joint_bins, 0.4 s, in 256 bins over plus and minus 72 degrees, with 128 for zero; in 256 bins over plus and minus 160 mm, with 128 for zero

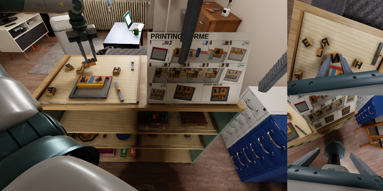R joints 127 11 -75 106 -49 98 -77, 358 43 333, 0 0 -100, 0 -100 0, 128. L joints -15 112 3 94 -70 76 -115, 480 641 81, 1 1 -100, 86 -51 1, 35. Torso joints 626. Base. Camera 119 48 471, 56 38 -73, 56 -83 0

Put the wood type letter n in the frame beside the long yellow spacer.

128 128 128 128 128 128 128 255 165 142 84 158 132 112 113 63 128 128 128 128
